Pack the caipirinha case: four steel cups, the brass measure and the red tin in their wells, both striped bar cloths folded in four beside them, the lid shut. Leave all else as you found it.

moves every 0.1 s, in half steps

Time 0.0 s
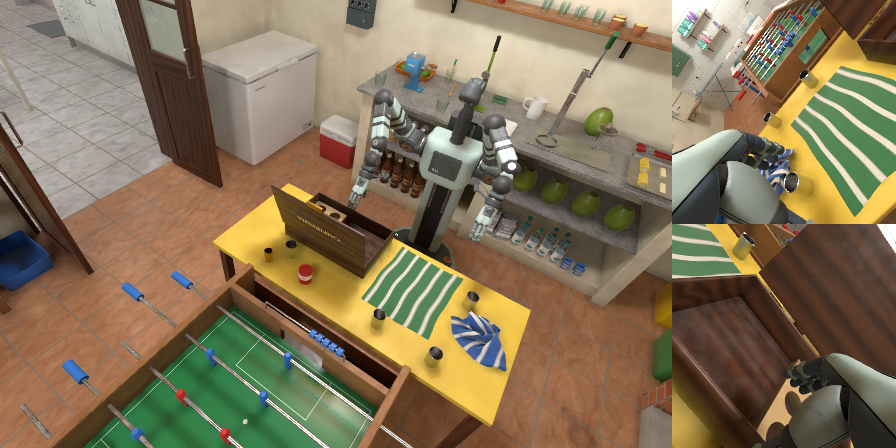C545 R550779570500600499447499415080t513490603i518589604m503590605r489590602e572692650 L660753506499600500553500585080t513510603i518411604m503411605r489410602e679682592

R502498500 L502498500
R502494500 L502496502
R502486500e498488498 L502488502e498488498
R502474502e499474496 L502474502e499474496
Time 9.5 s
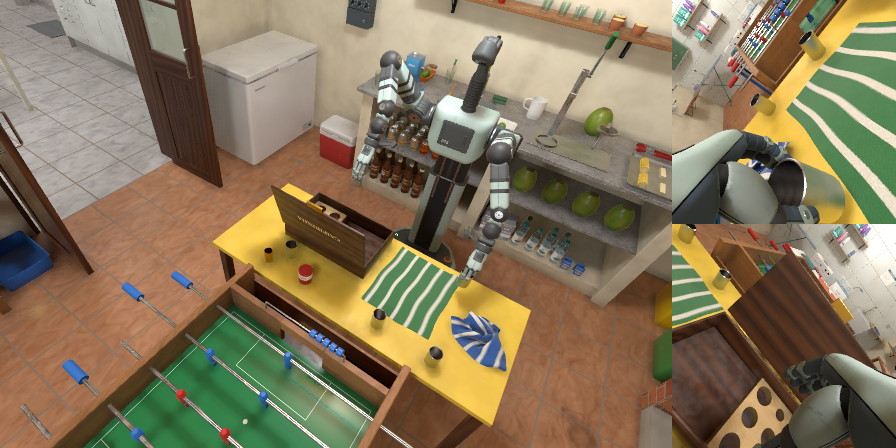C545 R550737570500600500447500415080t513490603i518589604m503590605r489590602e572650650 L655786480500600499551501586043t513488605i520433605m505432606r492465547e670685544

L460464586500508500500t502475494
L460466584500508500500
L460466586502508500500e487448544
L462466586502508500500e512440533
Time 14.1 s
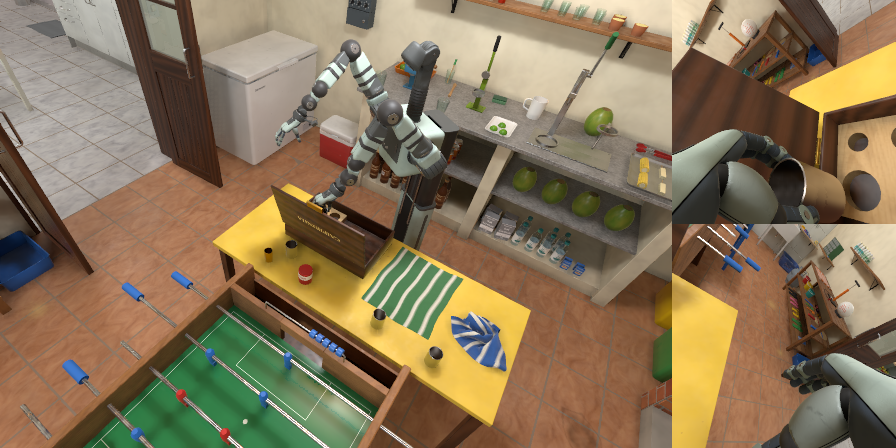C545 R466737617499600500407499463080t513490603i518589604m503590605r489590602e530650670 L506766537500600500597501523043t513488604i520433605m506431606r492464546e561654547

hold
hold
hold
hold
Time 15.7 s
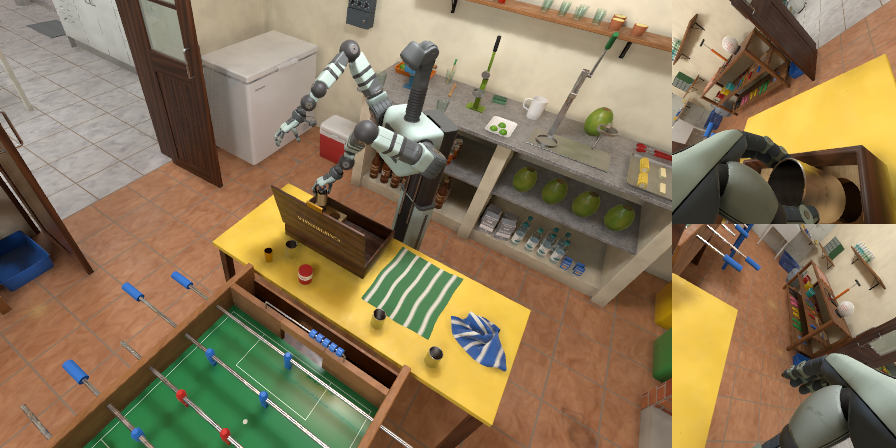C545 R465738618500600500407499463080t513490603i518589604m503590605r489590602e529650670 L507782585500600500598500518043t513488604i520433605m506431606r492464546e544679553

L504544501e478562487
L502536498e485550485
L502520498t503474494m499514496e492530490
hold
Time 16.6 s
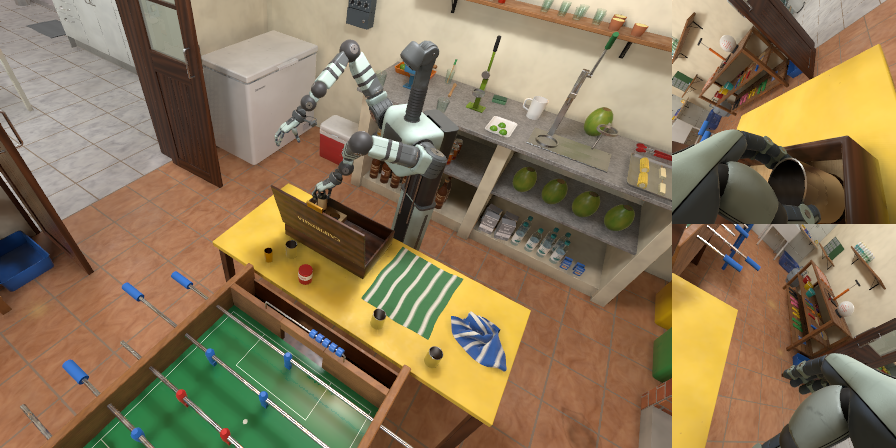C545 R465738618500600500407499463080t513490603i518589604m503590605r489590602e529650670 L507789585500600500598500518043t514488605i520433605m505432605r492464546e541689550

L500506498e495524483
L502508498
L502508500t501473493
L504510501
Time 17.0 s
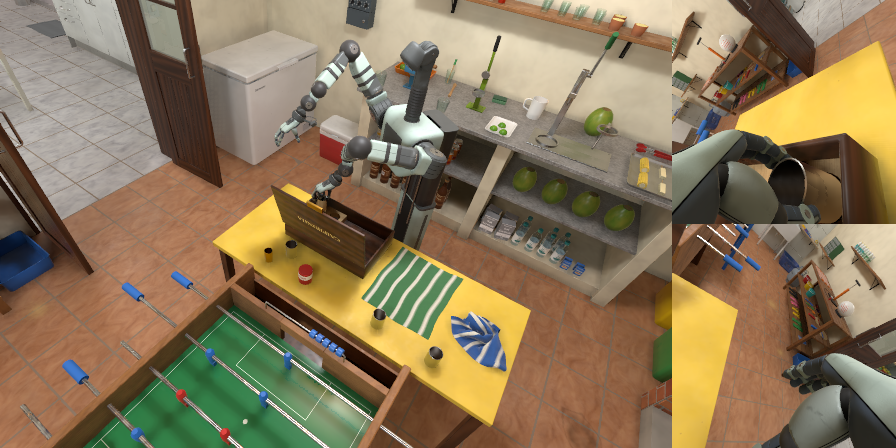C545 R465738617500600500407500463080t513490603i518589604m503590605r489590602e529650670 L507791585500600500598500518043t514488605i520433605m505432605r492464546e540693548

L504510501
L502508498
L502508498
L504510499
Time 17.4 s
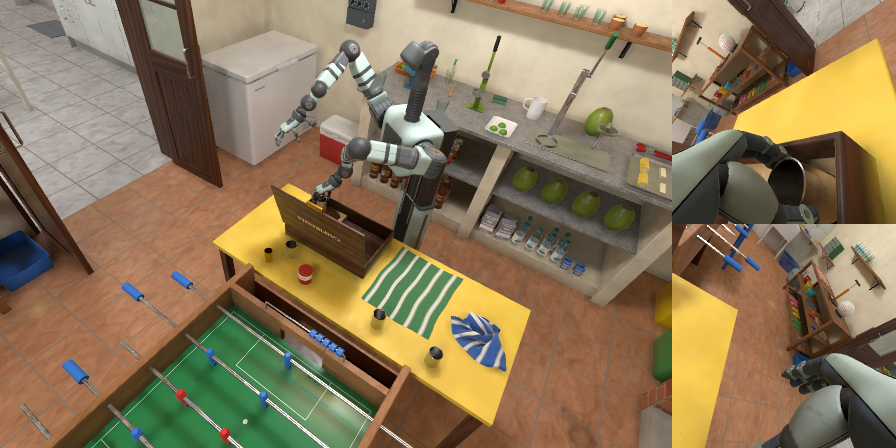C545 R465737618500600500407499463080t513490603i518589604m503590605r489590602e529650670 L507793585500600500598500519043t514487604i520433605m505432605r492464546e540694549

L504498499
hold
hold
hold
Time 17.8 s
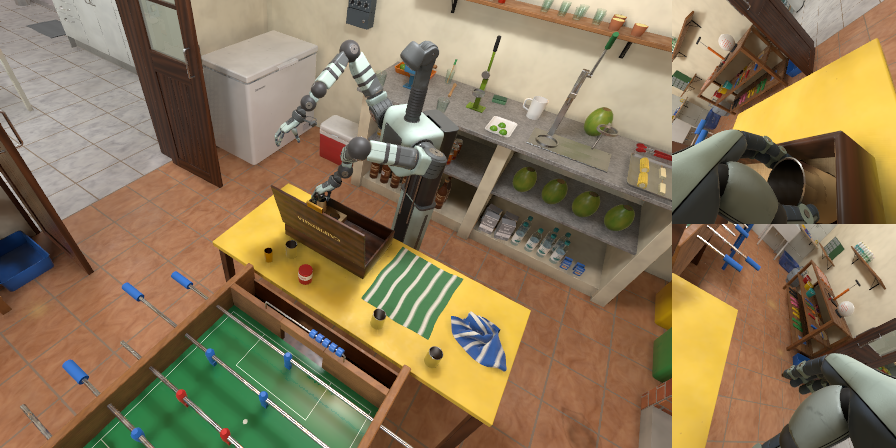C545 R465738618500600500407500463080t513490603i518589604m503590605r489590602e529650670 L507793585500600500598500518043t514487604i520432605m505431605r492464546e540694549

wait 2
Lt501474493i499514498m500515496
L502496498
L504492499
hold
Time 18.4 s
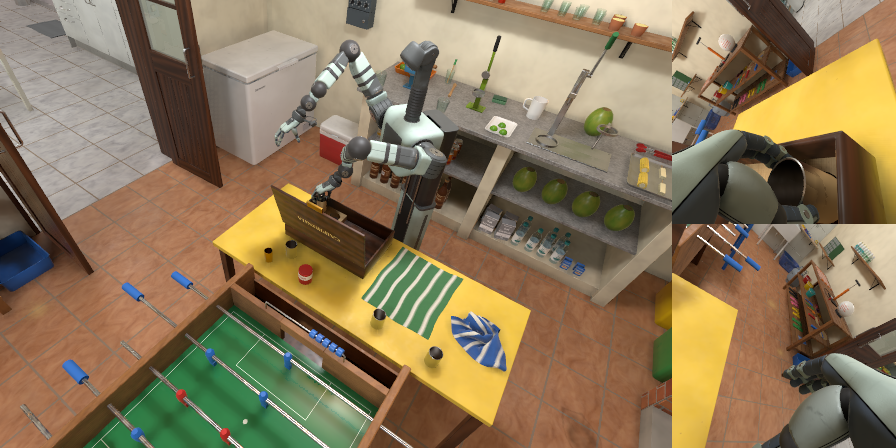C545 R465738618500600500407500463080t513490603i518589604m503590605r489590602e529650670 L507793585500600500598500518043t513487604i520433605m505431605r492464546e540694549

L504496503
L504502503
L504508501
L504510499
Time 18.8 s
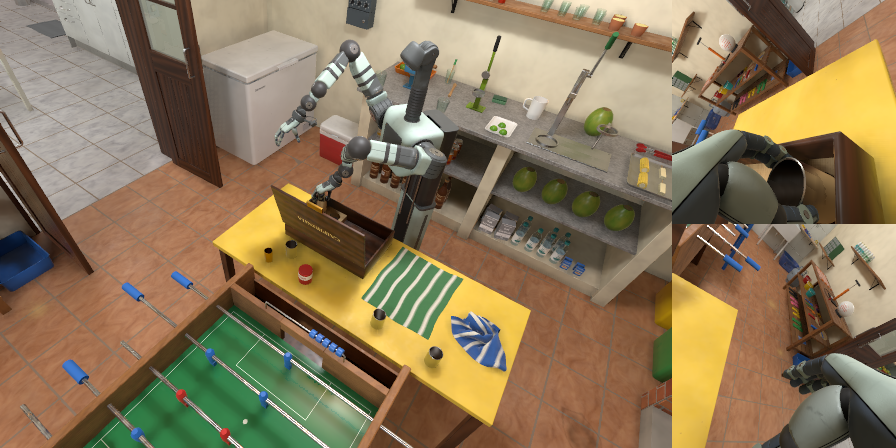C545 R465738618500600500407499463080t513490603i518589604m503590605r489590602e529650670 L507793585500600500598500519042t513487604i520433605m505431605r492464546e540694549

L504512499e497518493
L504496499500500500500e500500498
hold
hold
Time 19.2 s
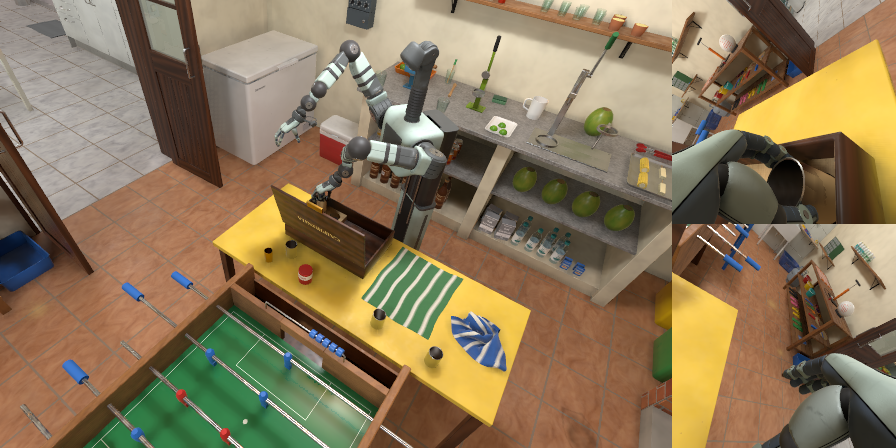C545 R465738618500600500407500463080t513490603i518589604m503590605r489590602e529651670 L507793585500600500598500518042t513487604i520433605m505431605r492464546e540694549

hold
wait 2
L504498499
L504494499
L504492499
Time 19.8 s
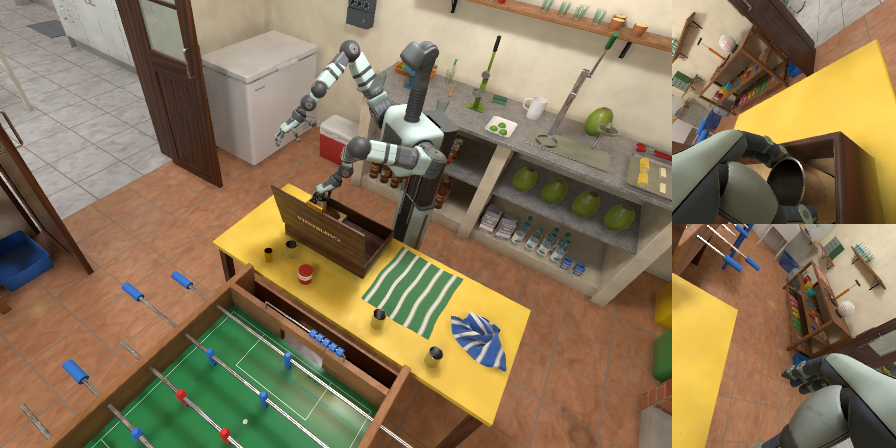C545 R465738618500600500407500463080t513490603i518589604m503590605r489590602e529650670 L507793585500600500598500518042t513487604i520433605m505431605r492464546e540694549

L506496501
L505500503
L504506503e497516495
L504510501e496522489
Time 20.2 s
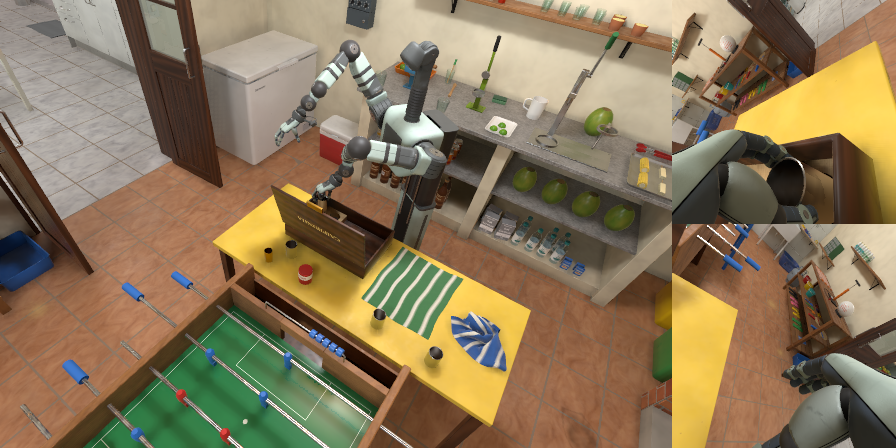C545 R465737618500600500407499463080t513490603i518589604m503590605r489590602e529650670 L507793586499600500598501519042t513487604i520433605m505431605r492464546e540695549

L504512499e498518489
L504498499500500500500
hold
hold
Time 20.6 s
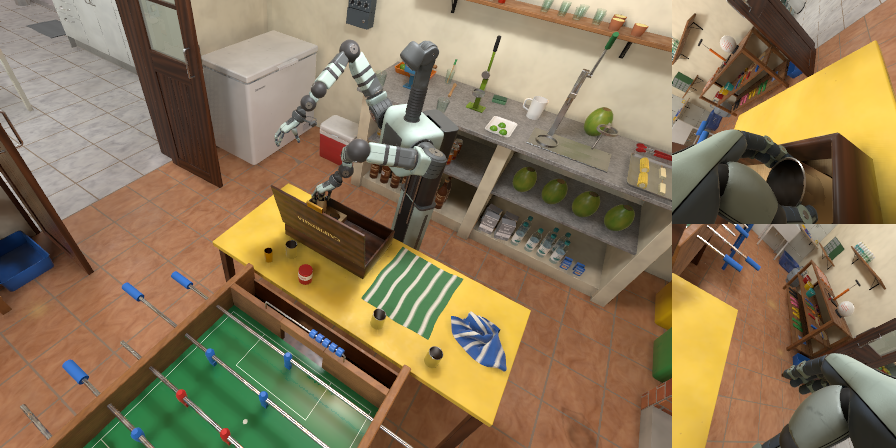C545 R465738618500600500407500463080t513490603i518589604m503590605r489590602e529650670 L507793586499600499598501518042t512487604i521433605m505431605r492464546e539696548

hold
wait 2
L504498499
L507496497
L504494499
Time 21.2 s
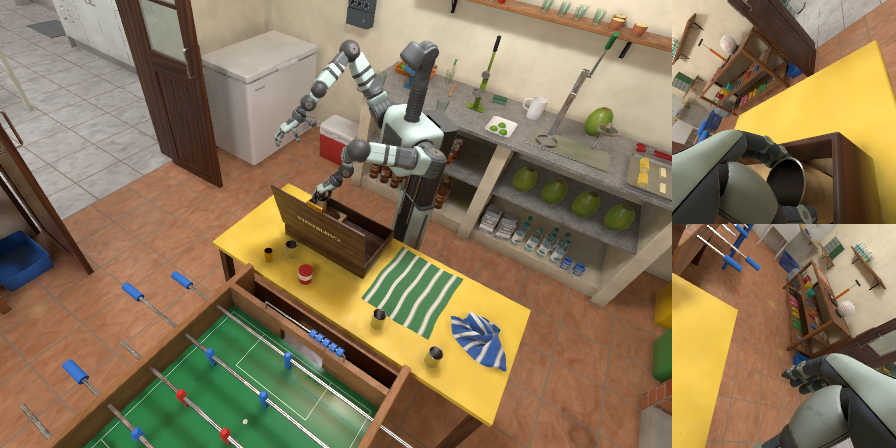C545 R465738618500600500407500463080t513490603i518589604m503590605r489590602e529650670 L507793585499600499598501518042t512487604i521433605m505431605r492464546e539696548

L502494498
L501496496
L501500496
L500506498
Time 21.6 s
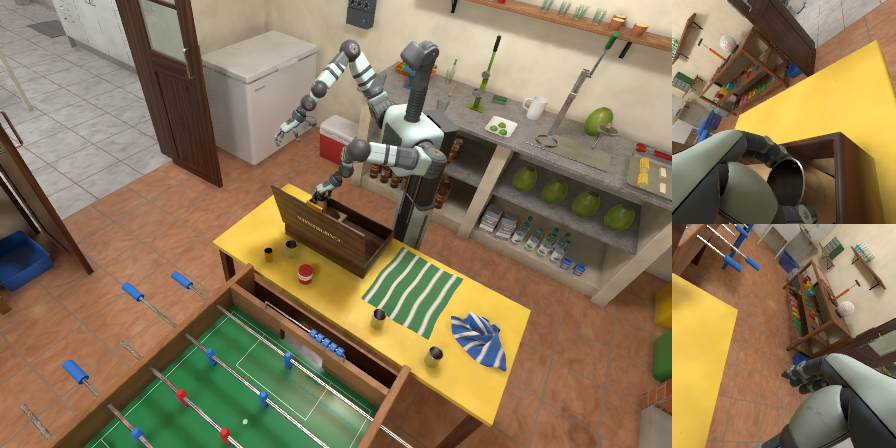C545 R465737618500600500407499463080t513490603i518589604m503590605r489590602e529650670 L507793585499600499598501519042t512487604i520433605m505431605r492464546e540695548

R502498498 L502510498
L502510498t504474494i498514498m500515497
L502498498
L504496499
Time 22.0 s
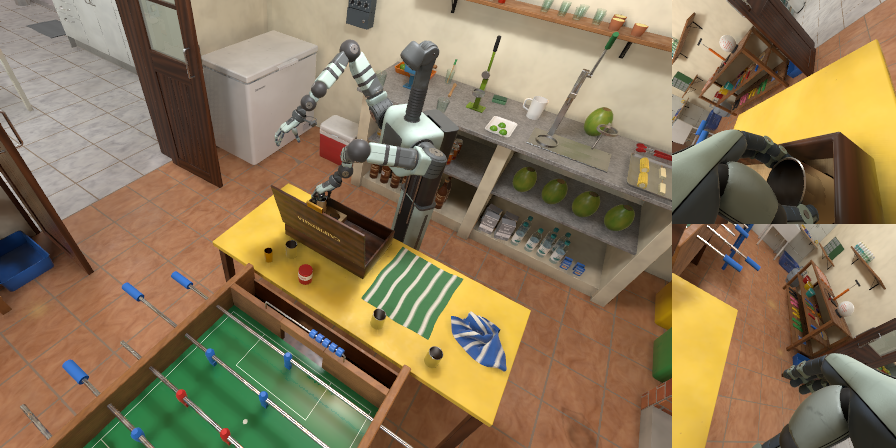C545 R465737618500600500407499463080t513490603i518589604m503590605r489590602e529650670 L507793585500600499598501518043t514487604i520433605m505431605r492464546e539696548

hold
hold
hold
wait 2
L504496499
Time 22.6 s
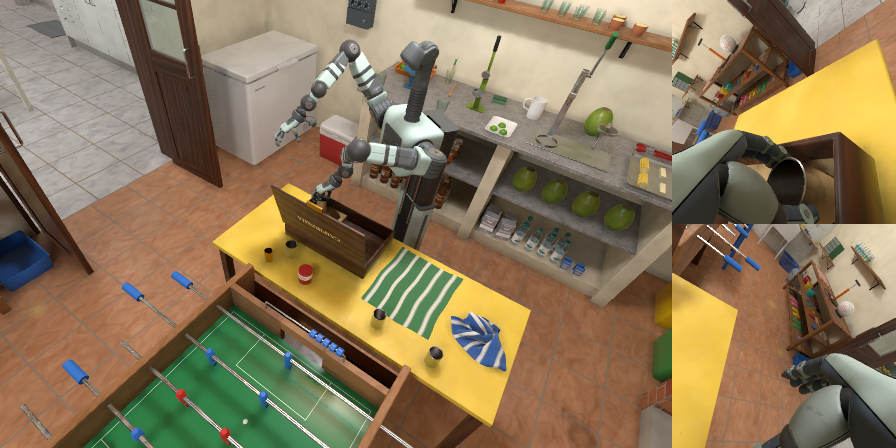C545 R465737618500600500407500463080t513490603i518589604m503590605r489590602e529650670 L507793585499600499598501519043t514487604i520433605m505431605r492464546e539696548

L504494499
L501494496
L499496496t501474493i498513498m500514497
L501502496
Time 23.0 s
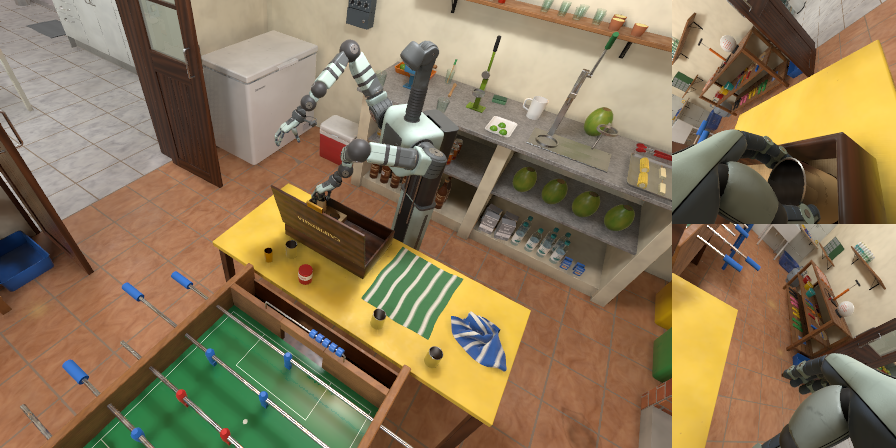C545 R465737618500600500407499463080t513490603i518589604m503590605r489590602e529650670 L507793585499600499598501518043t514488604i520433605m505432605r492464546e540695547

L502508498
L502510498
L502508498
L502508500
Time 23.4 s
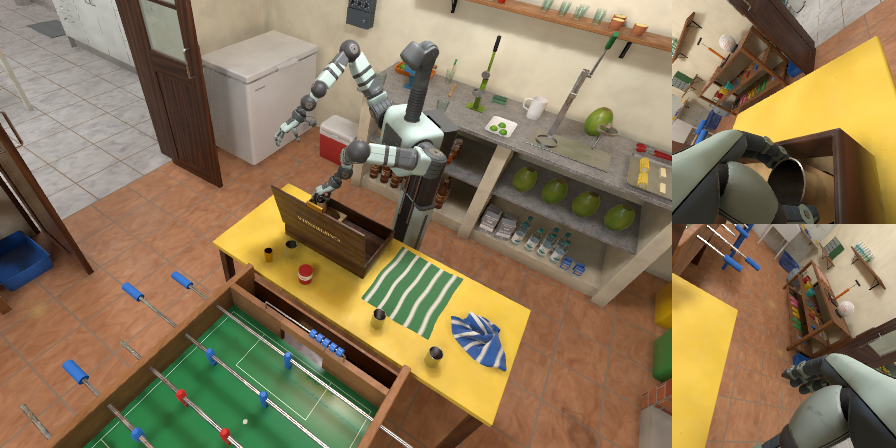C545 R465737618500600500407499463080t513490603i518589604m503590605r489590602e529650670 L507795584500600499598500518043t514487604i520433605m505431605r492464546e539697547

L502508500
L502510498
L502510498
L502510498
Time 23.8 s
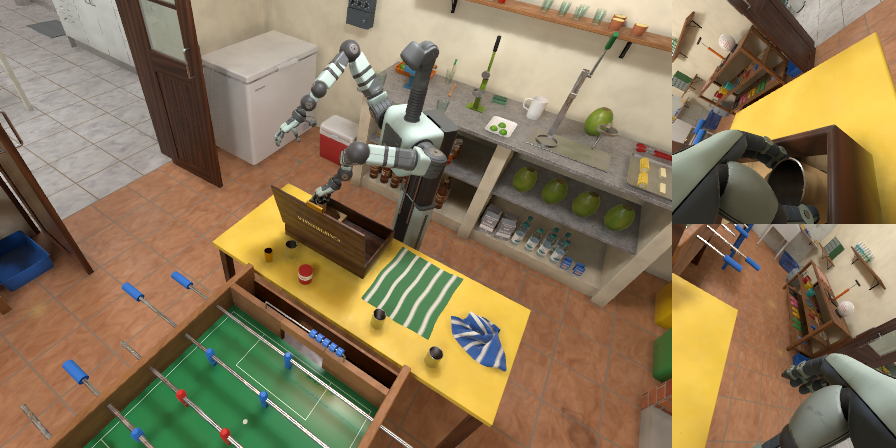C545 R465737618500600500407499463080t513490603i518589604m503590605r489590602e529650670 L506797585499600499598501519043t514487604i520433605m505431605r492464546e539699548

L502510498
L502508500
L504508501
L504508499
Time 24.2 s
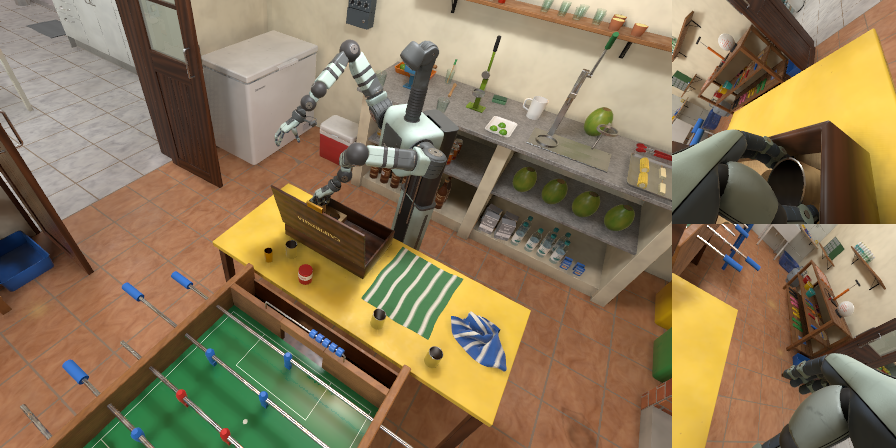C545 R465737618500600500407500463080t513490603i518589604m503590605r489590602e529650670 L506800585500600499598501519043t514487604i520433605m505431605r492464546e539701548

L502508498
L502498498
Lt501473493i499513498
hold
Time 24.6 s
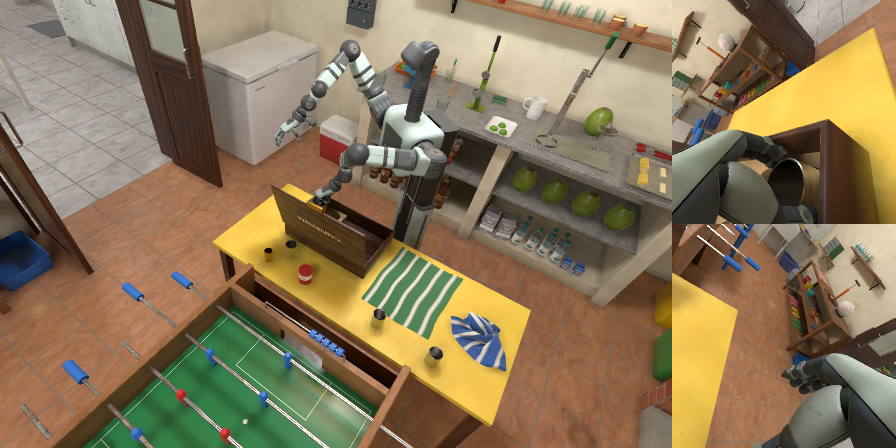C545 R465737618500600500407499463080t513490603i518589604m503590605r489590602e529650670 L506800584499600499598501519043t513488604i520433605m505432605r492464546e539701548

hold
hold
hold
Lt501483497i499508499m500509498
Lt500497500i500501500m500502500
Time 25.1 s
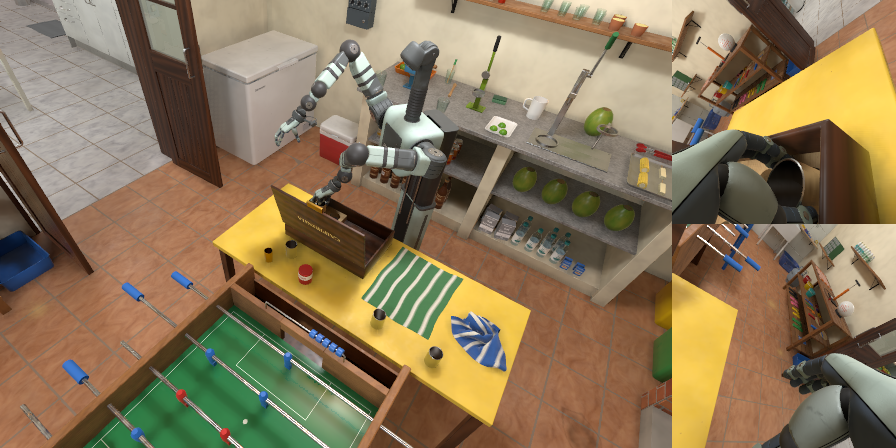C545 R465737618500600500407499463080t513490603i518589604m503590605r489590602e529650670 L506800584499600499598501519043t512488604i520433605m505431605r492464546e539701548

Lt500501500i500499500m500499500
hold
Lt500500499i500499500m500499500
Li500499500m500499500
Lt500503500i500496500m500496500
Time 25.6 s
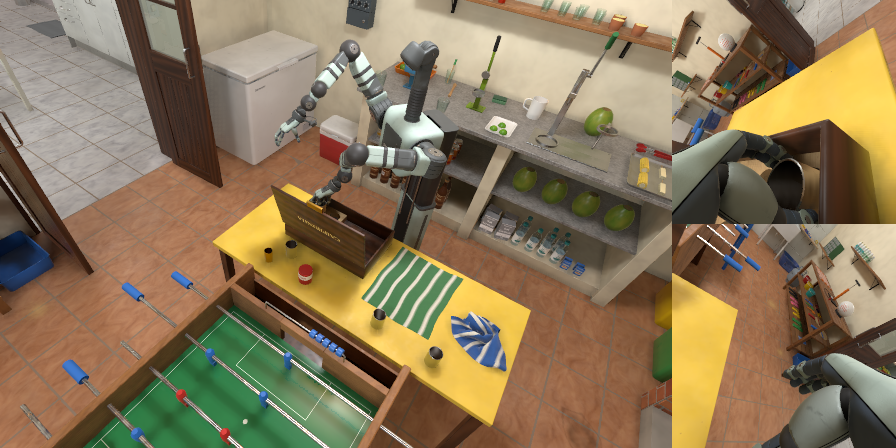C545 R465737618500600500407500463080t513490603i518589604m503590605r489590602e529650670 L506800584499600499598501519047t512490604i520431605m505429605r492464546e539701548

Lt500506500i500495500m500495500r500501504
Lt500505501i500496500m500497500
Lt500502501i500499500r500500505
L504488501t501499500i500501500m500502500r500501505
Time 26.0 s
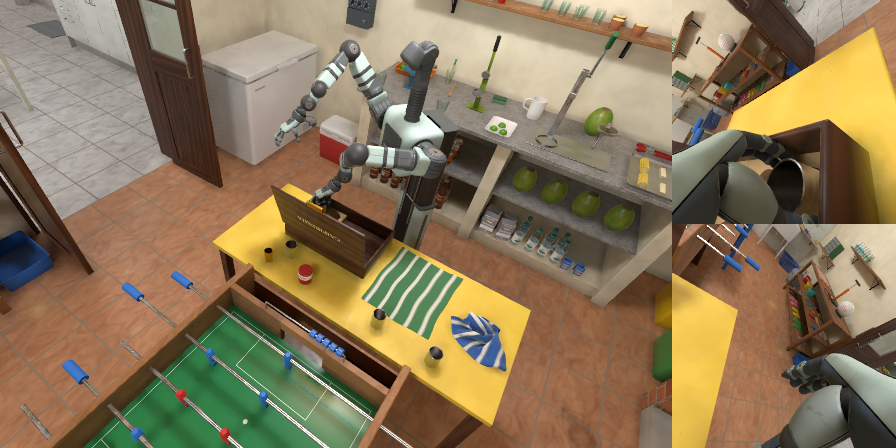C545 R465737618500600500407500463080t513490603i518589604m503590605r489590602e529650670 L506800584500600499598501519057t512495604i520427605m505425605r492465550e539701548

L504464499
L511448486502500498500m500502500r500501503
L529452459503500496500r500501502
L549462433505502495500
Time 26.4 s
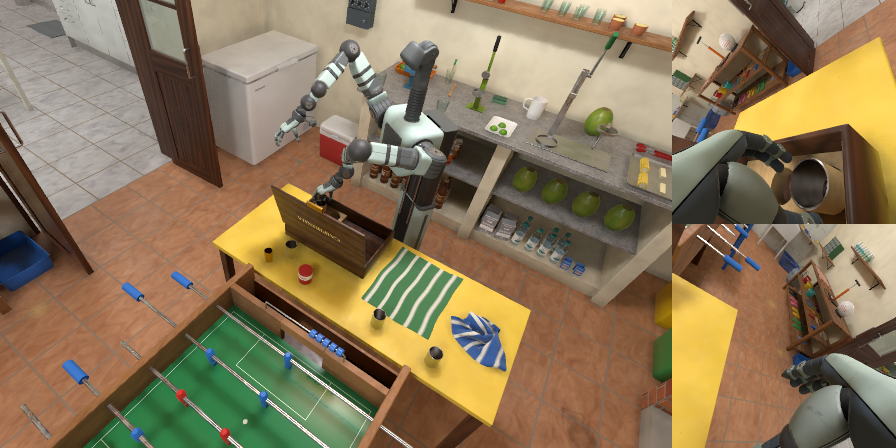C545 R465737618500600500407499463080t513490603i518589604m503590605r489590602e529650670 L509791581501600501598499518053t513494604i520428605m505427605r492466555e541692543

L560474418505502495500
L563480413505502495500e540474398
L561482413505502495500e552482386
L563482415506502493500e567486383
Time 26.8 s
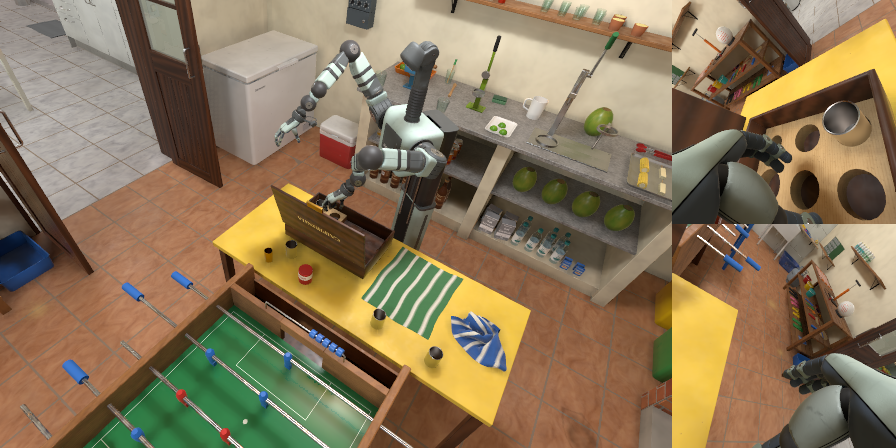C545 R465738617500600500407500463080t513490603i518589604m503590605r489590602e529651670 L522786562504600505599495516053t513494604i520428605m505428605r492466555e549686521

L563484415506502493500
L563484415505502495500
L563484415505502495500
L560484417506502493500
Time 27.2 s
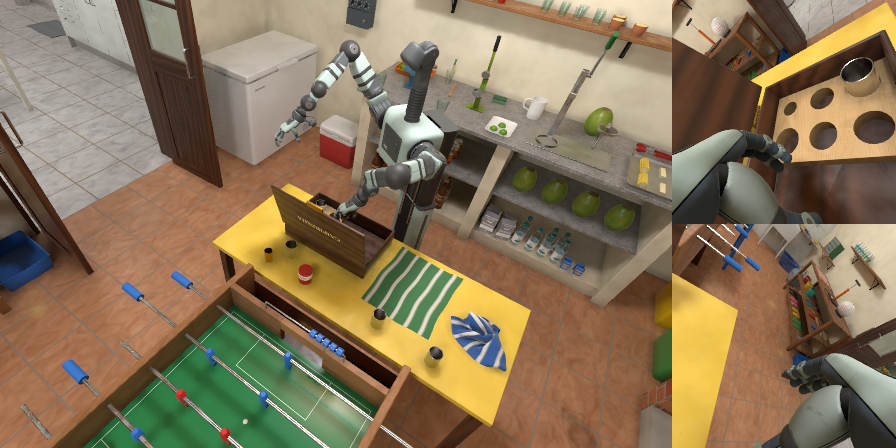C545 R465737617500600500407500463080t513490603i518589604m503590605r489590602e529650670 L536783543509599508598490514053t513494604i520428605m505428605r492466555e572685495

L561484415505502495500
L561486413505502495500e684542432
L559486412505500495500e684562459
L557486412
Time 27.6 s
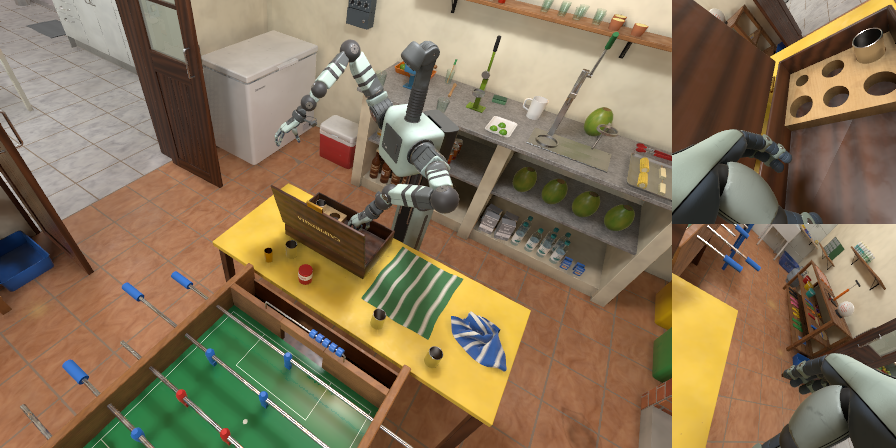C545 R465737617500600500407499463080t513490603i518589604m503590605r489590602e529650670 L549779523513598513598485513053t513494604i520428605m505428605r492466555e612693480

L555488413503498496500
L552490415503498496500
L551494413503494496500
L552496409503490496500e565574540
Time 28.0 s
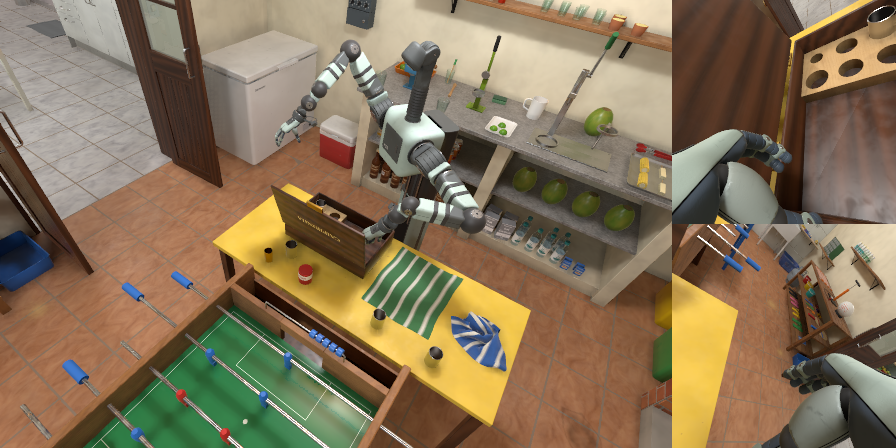C545 R465737617500600500407499463080t513490603i518589604m503590605r489590602e529650670 L561778504514598517598483515053t513494604i520428605m505428605r492466555e642721486

L551500404500486498500e552528533
L547502403498480500500e544500525
L535502399495474503500e533498519
L519500398494472507500e514500509
